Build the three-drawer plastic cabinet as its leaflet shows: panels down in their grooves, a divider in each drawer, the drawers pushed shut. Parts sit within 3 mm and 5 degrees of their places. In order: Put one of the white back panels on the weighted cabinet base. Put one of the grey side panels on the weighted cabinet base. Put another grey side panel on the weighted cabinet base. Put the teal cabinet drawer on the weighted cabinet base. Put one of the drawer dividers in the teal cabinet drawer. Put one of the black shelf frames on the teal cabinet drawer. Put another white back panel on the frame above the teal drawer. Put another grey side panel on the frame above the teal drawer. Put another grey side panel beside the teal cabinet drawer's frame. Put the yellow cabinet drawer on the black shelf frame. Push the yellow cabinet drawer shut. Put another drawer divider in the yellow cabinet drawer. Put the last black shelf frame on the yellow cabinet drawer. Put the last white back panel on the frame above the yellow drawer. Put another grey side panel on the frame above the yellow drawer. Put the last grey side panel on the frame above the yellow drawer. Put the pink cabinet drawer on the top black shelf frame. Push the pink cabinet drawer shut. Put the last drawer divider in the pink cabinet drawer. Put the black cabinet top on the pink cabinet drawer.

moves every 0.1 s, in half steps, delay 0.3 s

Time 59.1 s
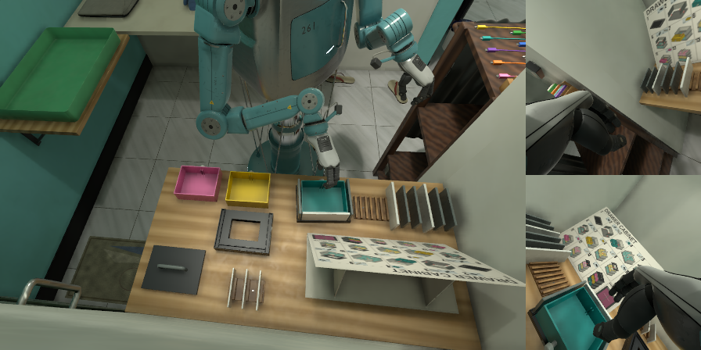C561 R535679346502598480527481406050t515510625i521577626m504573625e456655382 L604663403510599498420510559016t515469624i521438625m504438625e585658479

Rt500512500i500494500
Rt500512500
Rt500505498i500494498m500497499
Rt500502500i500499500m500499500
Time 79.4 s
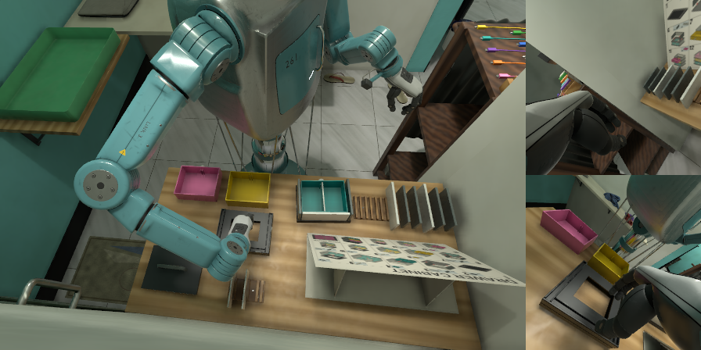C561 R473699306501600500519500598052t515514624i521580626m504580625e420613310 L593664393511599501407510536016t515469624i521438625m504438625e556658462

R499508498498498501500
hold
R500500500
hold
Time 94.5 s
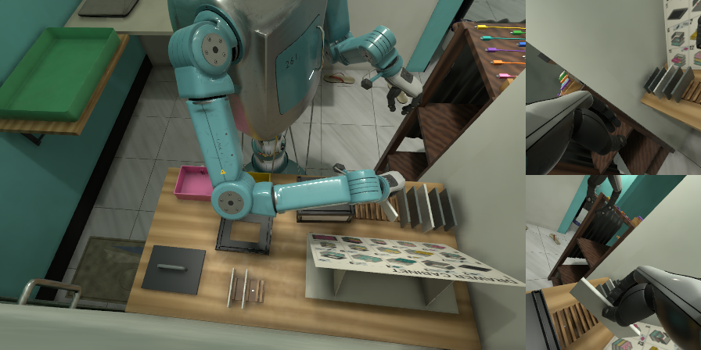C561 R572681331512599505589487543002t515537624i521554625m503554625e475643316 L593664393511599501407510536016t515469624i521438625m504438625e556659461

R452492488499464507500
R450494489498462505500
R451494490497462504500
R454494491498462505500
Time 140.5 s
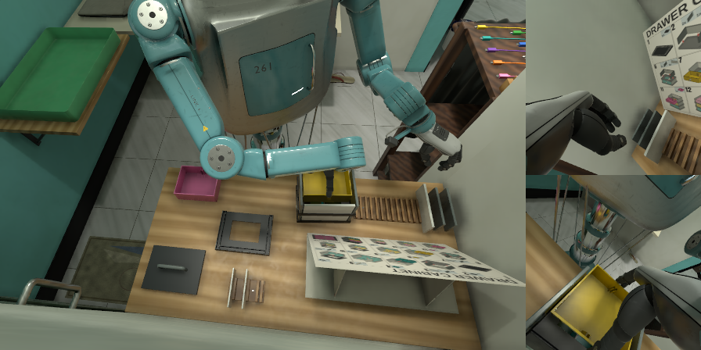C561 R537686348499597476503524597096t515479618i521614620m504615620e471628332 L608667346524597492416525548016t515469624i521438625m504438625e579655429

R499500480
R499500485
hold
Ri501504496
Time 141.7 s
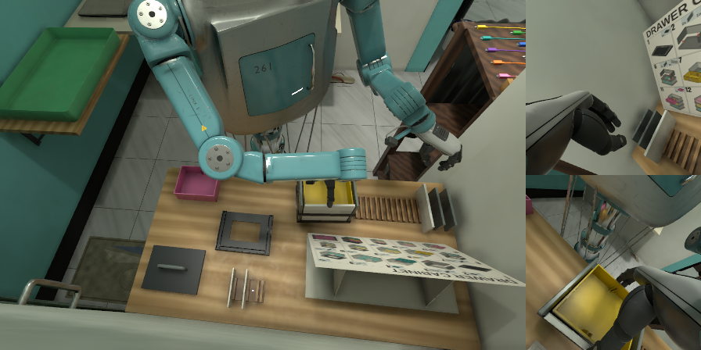C561 R537686340499597476503524597096t515479618i522615618m504615620e471626330 L608667346524597492416525548016t515469624i521438625m504438625e579655429

R488460508501514497500t500510506i500490506m500488505
R476460492503522496500t500510505i500489506m500487504
R463464474505528496500t500512503i500488504m500488502
R455472457505532496500t500512502i500488502m500489501
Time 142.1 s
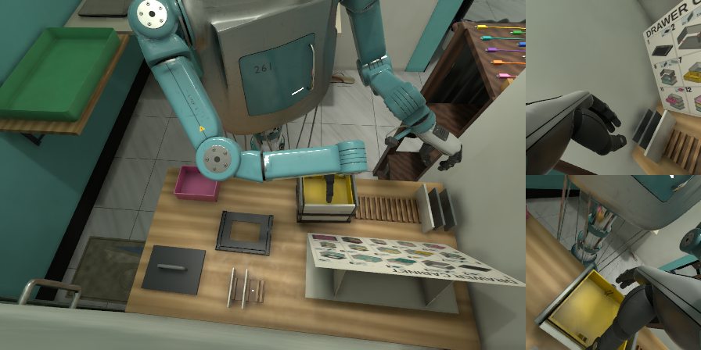C561 R536681342498597476507524597096t515482621i521612620m504611623e470626330 L608667346524597492416525548016t515469624i521438625m504438625e579655429

R449480445505534496500t500513501i500490501m500488500
R445488438505536496500t500502500i500489500m500489500
R445494433505536496500i500490500m500489500
R446500430505536496500t500502500i500490500m500488500e428492488
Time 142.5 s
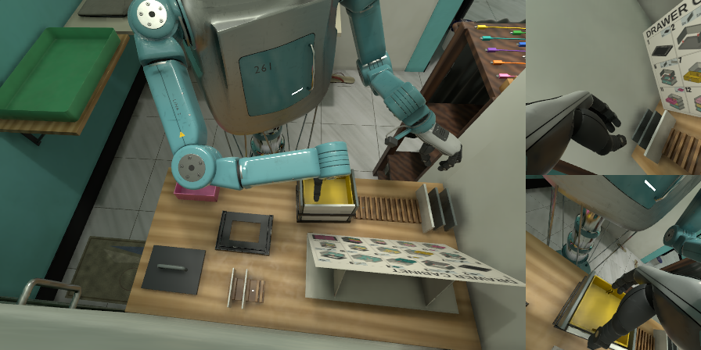C561 R528674336497598479528521594085t515497625i521597626m504596626e458626325 L608667346524597492416525548016t515469624i521438625m504438625e579655429

R448506429505534496500t500510500i500490500m500488500
R451512430505534496500i500490500m500488500
R452516432505536496500t500509499i500489499m500487499
R452518432505536496500t500509499i500488499m500487499
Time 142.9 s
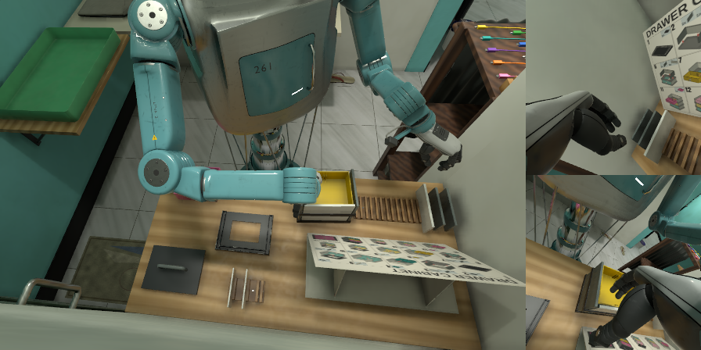C561 R516673322495598483552517583069t516500625i521585626m504582626e442625322 L608667346524597492416525548016t515469624i521438625m504438625e579655429

R450520433503536496500t500510500i500487500m500488500
R451522435502536495500t500511500i500489500m500495500
R453524436502536495500t500511500i500496500m500496500
R452524437505536496500t500512500i500495500
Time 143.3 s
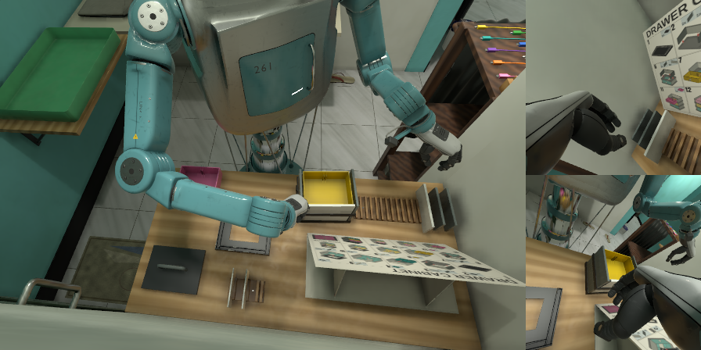C561 R506676308495599488573512568042t516512624i521571625m504566625e430625322 L608667346524597492416525548016t515469624i521438625m504438625e579655429

R453524439505536496500t500512500
R452526441503534496500t500501500i500498500m500499500
R452526441503534496500t500506498i499494498m500497499
R452524446503536496500t499504500i500499500m500501500
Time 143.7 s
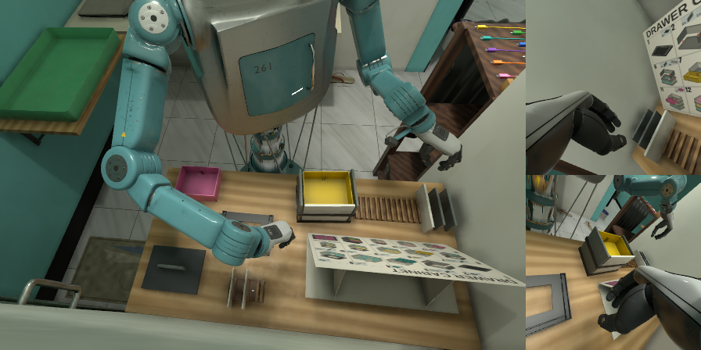C561 R496681295495600492588508546022t516525625i521563626m504561625e421625325 L608667346524597492416525548016t515469624i521438625m504438625e579655429

R451526448503536496500t500507499i500496499m500499500
R452530450503536496500t501511497i500494498m500498499
R456534455505536496500t500499500i500501500m500501500
R462540463505532496500t500498501i500504501
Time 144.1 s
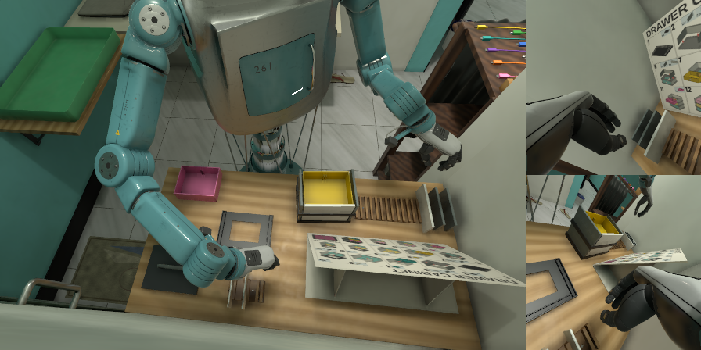C561 R485687283496600496597504522013t515532624i521559625m504560625e417626327 L608667346524597492416525548016t515469624i521438625m504438625e579655429

R471544472503528496500t499495502m500502501
R483540484501520497500
R492534493500512500500
R496520497
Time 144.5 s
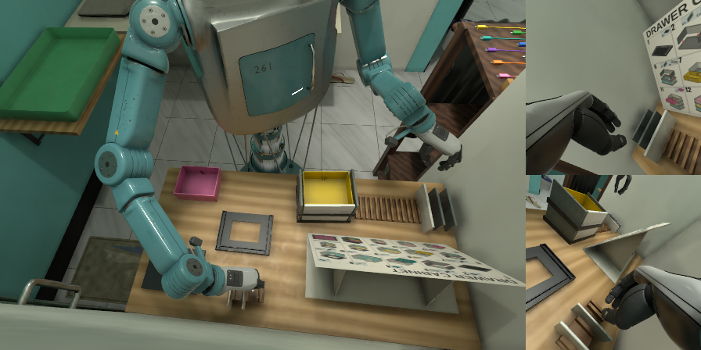C561 R476694274499600500600501498011t515534624i521559625m504561625e415628329 L608667346524597492416525548016t515469624i521438625m504438625e579655429

hold
R500502500
hold
hold
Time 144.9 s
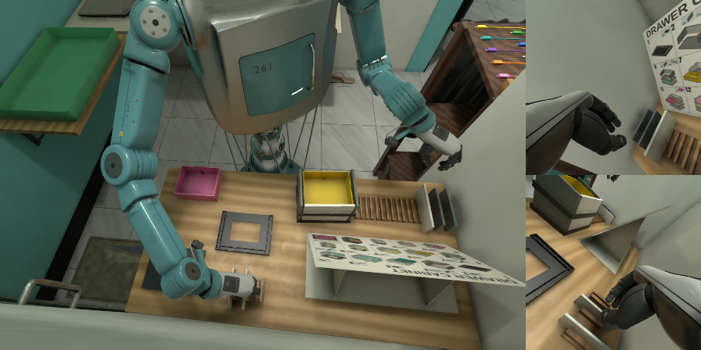C561 R475700273500600501599500490013t515533624i521561625m504561625e416630330 L608667346524597492416525548016t515469624i521438625m504438625e579655429

hold
R500512500499500498500
R497524499
R497530499
R499528498t500503500i500498500m500497500
R500526500t500505500i500496500m500495500
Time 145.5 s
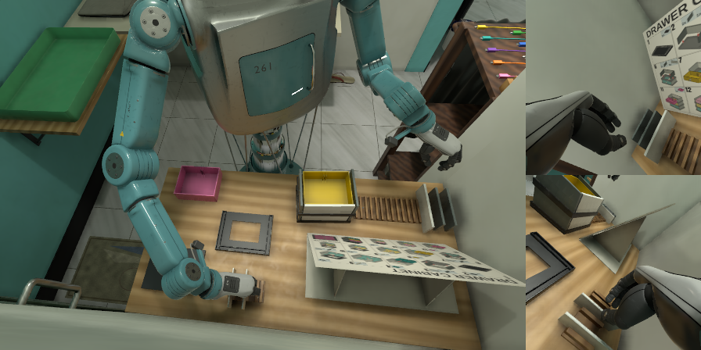C561 R475702273500600500599500490013t515533624i521561625m504561625e417631330 L608667346524597492416525548016t515469624i521438625m504438625e579655429

R500520500t500505500m500495500
R500512500t500505500i500495500m500495500
Rt500504500i500495500m500495500
Rt500504500i500495500m500495500
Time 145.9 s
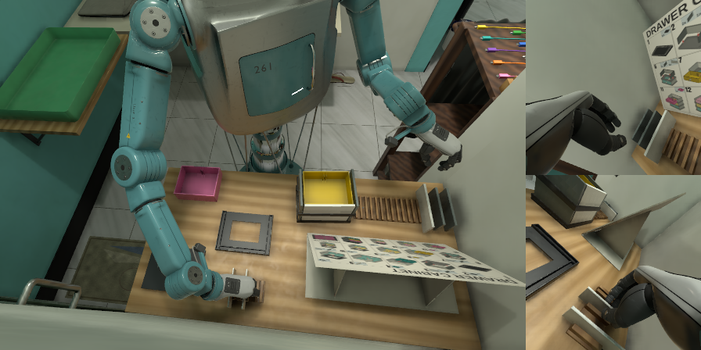C561 R474708272500600500599500490007t515536624i521558625m504557625e421633330 L608667346524597492416525548016t515469624i521438625m504438625e579655429

Rt500501500i500497500m500499500
Rt501507497i500497498m500498498
Rt501513495i499494497m501496497
Rt502517493i499491496m501494497
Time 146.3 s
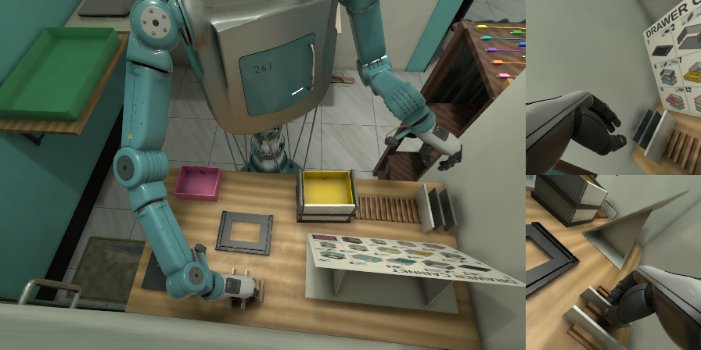C561 R474709272500600500599500490001t515538625i521554626m504554626e422633330 L608667346524597492416525548016t515469624i521438625m504438625e579655429

Rt501515494
hold
R500490500t501514495
R500474500m500494497e480488496
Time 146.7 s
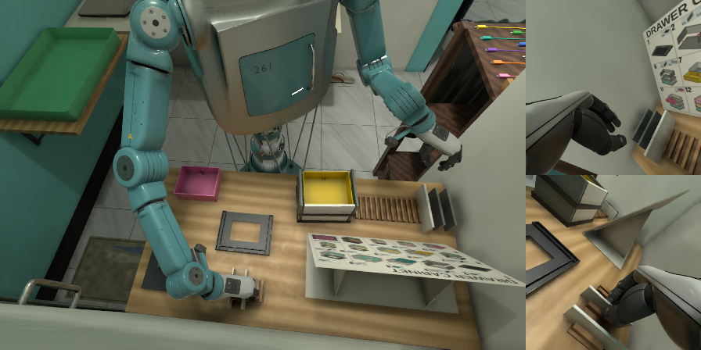C561 R474709272500600500599500490000t515540624i521554625m504554625e422633330 L608667346524597492416525548016t515469624i521438625m504438625e579655429

R503458505500498500500e469480495
R511446513502498499500
R522440527
R536442547503498501500
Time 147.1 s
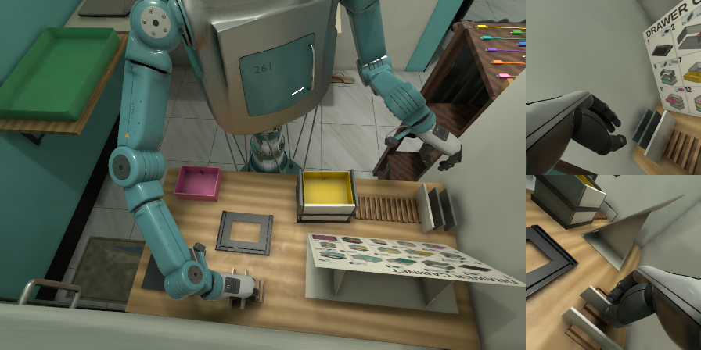C561 R474705272500600500600500490000t515540624i521554625m504554625e420632330 L608667346524597492416525548016t515469624i521438625m504438625e579655429

R549446565505496502500
R558450574505496502500
R562452577505496502500
R562454579
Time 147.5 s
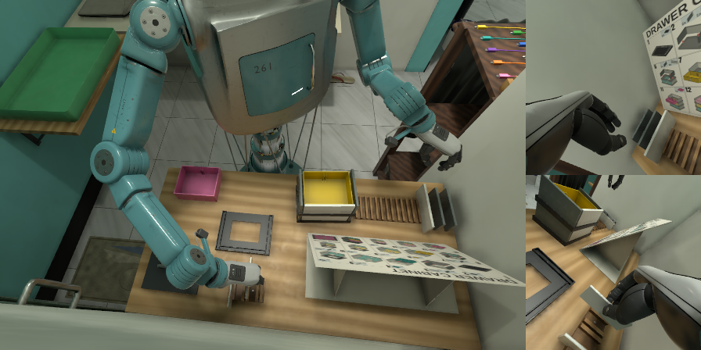C561 R480693280500600501600500492000t515540624i521554625m504554625e412628331 L608667346524597492416525548016t515469624i521438625m504438625e579655429

R562456579506498499500
R563454576506498499500
R565454575506498499500
R567456574505500497500
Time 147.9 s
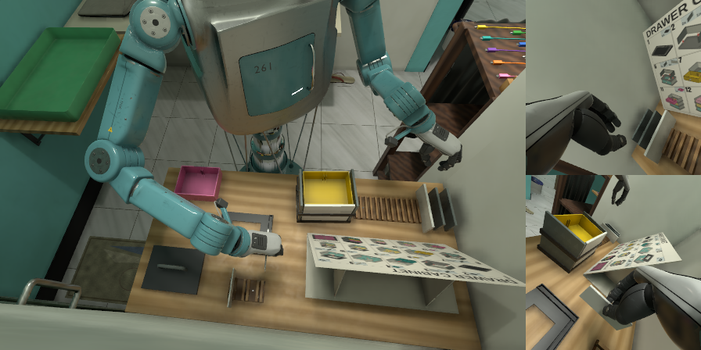C561 R493683296498600504600502494000t515540624i521554625m504554625e409627331 L608667346524597492416525548016t515469624i521438625m504438625e579655429

R569460573505500497500
R571464574
R574470575504498498500
R576476574
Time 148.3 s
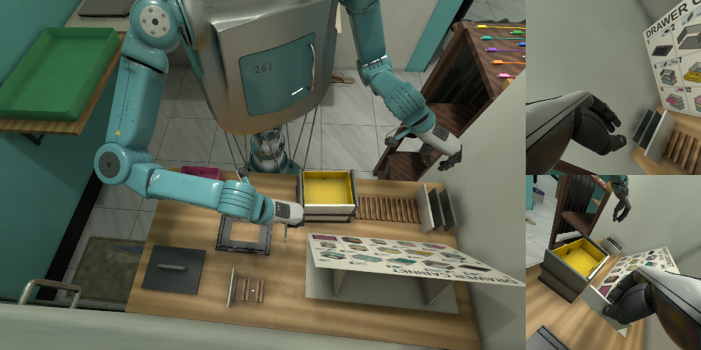C561 R507674312499600508600501495000t515540624i521554625m504554625e414629330 L608667346524597492416525548016t515469624i521438625m504438625e579655429

R577484572
R576496570501498497500e572516503
R565510562
R551526546499498498500
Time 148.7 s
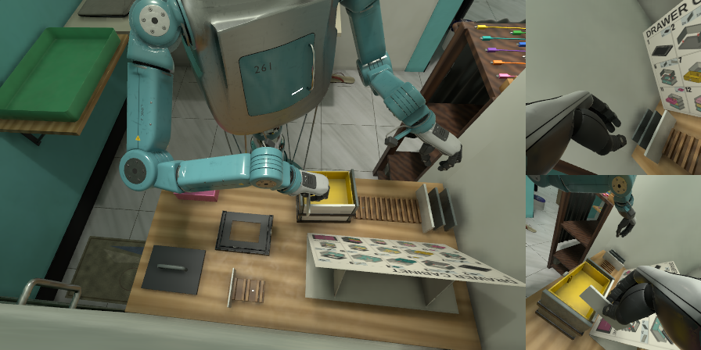C561 R523668328500600510600501495000t515540624i521554625m504554625e427632328 L608667346524597492416525548016t515469624i521438625m504438625e579655429

R533534531500498500500
R516536515
R504528505
R500514500
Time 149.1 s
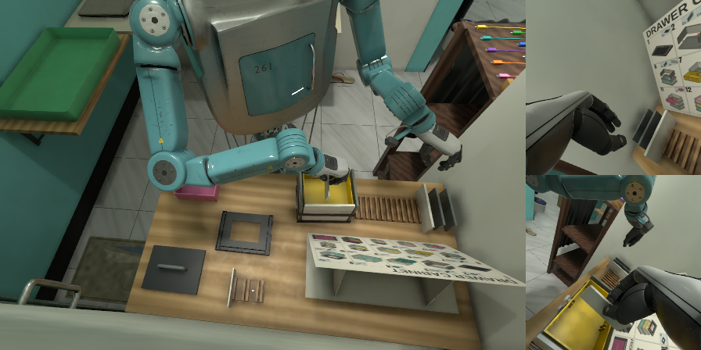C561 R536671340500600510600500497000t515540624i521554625m504554625e440636330 L608667346524597492416525548016t515469624i521438625m504438625e579655429

hold
R500500500
hold
R500500500
